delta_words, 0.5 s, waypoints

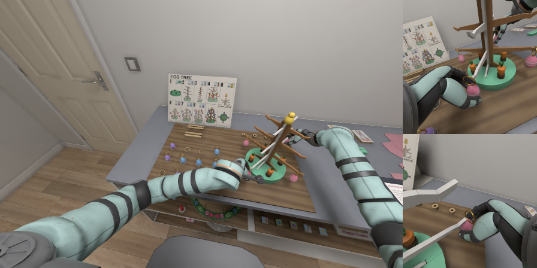R 409 491 442, -46 87 18, 42 4 91, 22, tips 13 21 104, 20 55 106, 6 56 105. L 175 492 268, 49 87 -7, -12 -2 -99, 23, tips 14 -21 104, 20 -57 105, 5 -57 105. Base. Head 10 41. Camera 584, -1 70 71, 100 1 0

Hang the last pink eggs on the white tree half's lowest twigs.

R left 10 down 7 near 7 tipnear 1 close 15t501505499i500497499m500498499 L right 9 down 7 away 8 tipaway 1 cw 1 tipleft 1 close 14t500496499i500503501m500502500 B500500500
